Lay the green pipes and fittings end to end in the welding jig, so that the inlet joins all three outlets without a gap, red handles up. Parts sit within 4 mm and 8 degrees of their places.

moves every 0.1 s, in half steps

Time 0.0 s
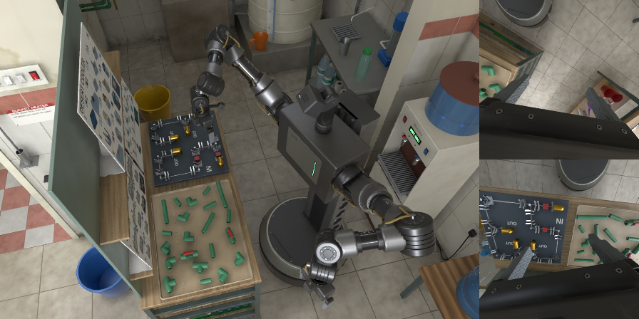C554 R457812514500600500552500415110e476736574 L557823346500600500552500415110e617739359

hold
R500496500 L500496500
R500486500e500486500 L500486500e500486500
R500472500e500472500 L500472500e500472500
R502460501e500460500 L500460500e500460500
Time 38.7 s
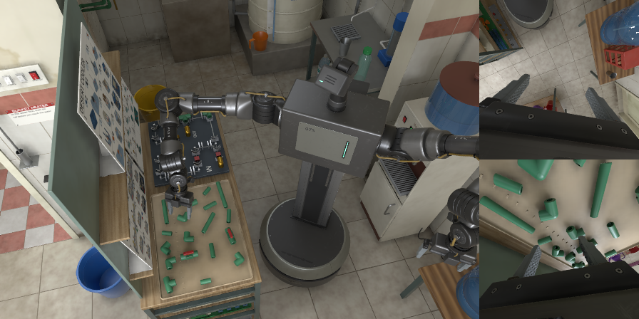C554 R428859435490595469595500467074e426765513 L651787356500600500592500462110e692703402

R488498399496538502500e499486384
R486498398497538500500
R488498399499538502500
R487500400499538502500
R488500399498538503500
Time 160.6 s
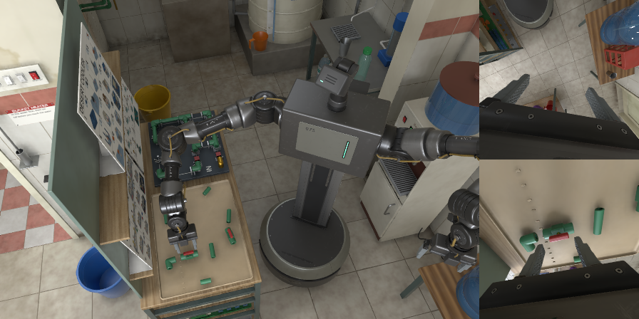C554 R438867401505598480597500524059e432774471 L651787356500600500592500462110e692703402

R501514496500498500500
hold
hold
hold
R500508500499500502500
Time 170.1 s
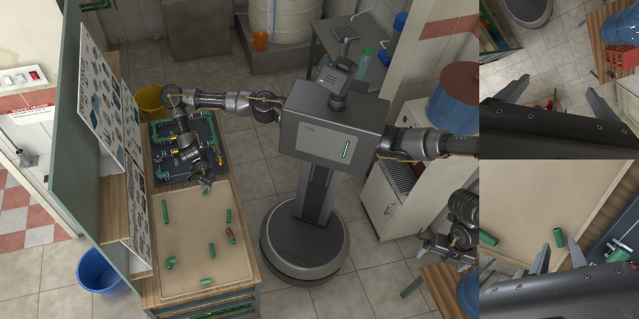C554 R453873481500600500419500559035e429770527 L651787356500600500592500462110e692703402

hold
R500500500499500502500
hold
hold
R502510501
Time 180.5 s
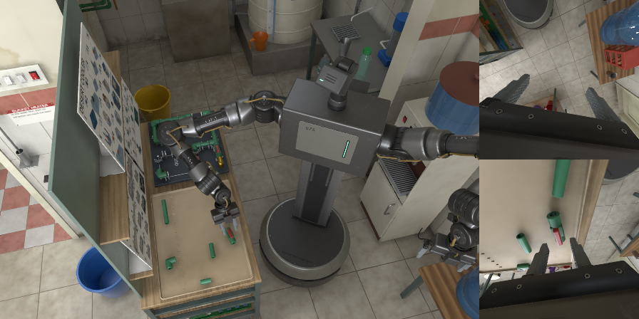C554 R482868422514593465593500538042e429777483 L651787356500600500592500462110e692702402

R500528500
R500540500
R500542500
R499538502
R500528503
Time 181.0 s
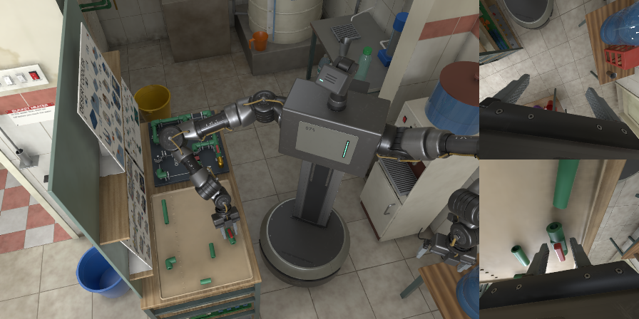C554 R482878422514593465593500538042e430783483 L651787356500600500592500462110e692702402

R502518501
R500512500
hold
hold
R500498500500500500473
hold
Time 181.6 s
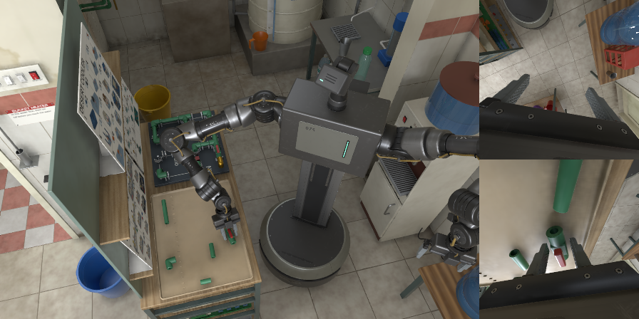C554 R482880422514593465593500538042e431784483 L651787356500600500592500462110e692702402

hold
hold
hold
hold
hold
R500490500
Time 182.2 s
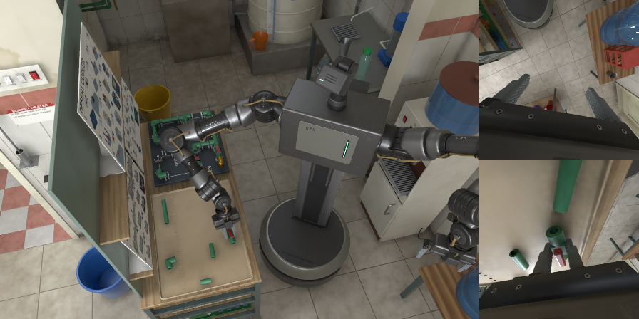C554 R482880422514593465593500538027e431784483 L651787356500600500592500462110e692702402

R500474503
R499450504
R496430512e489452512
R488422526501502498500
R482428544
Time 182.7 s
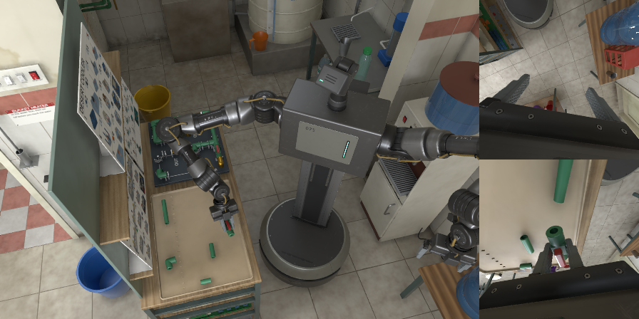C554 R480864426514593465593500537027e428775487 L651787356500600500592500462110e692703402

R472448564500504500500
R465468581500504500500
R459486592500504500500
R459496596500504500500
R460500597500504500500
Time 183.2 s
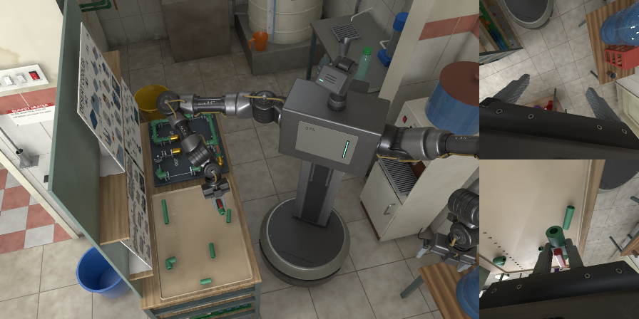C554 R471859449513593464594500534027e427770516 L651787356500600500592500462110e692703402

R461500596500504500500
R459500596500504500500
R459500596500504500500
R457500598500504500500e553480619 Le502500501
R459500596500506500500e561482615
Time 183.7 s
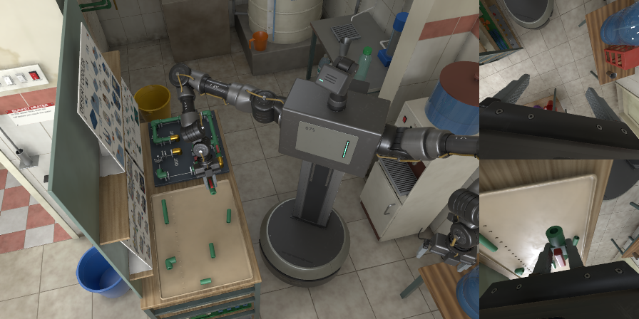C554 R460859475511593464595500530027e438764550 L651787356500600500592500462110e692703402

R459500596
R459500596502504501500
R457500595502504501500
R457500595500506500500e566480569
R460500595
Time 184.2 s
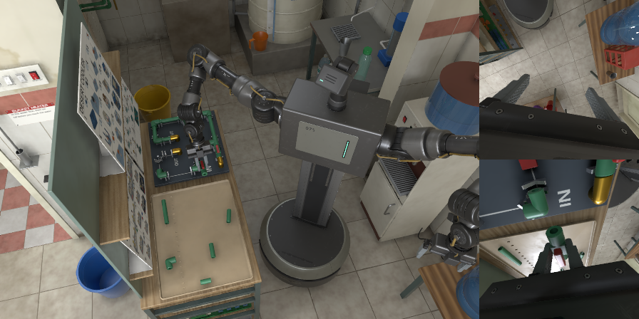C554 R449859501510592463597500526027e456758573 L651787356500600500592500462110e692703402

R460500595500504500500
R461500593502504501500
R463500587502504501500
R469506569500504500500
R476512552500504500500e516502512
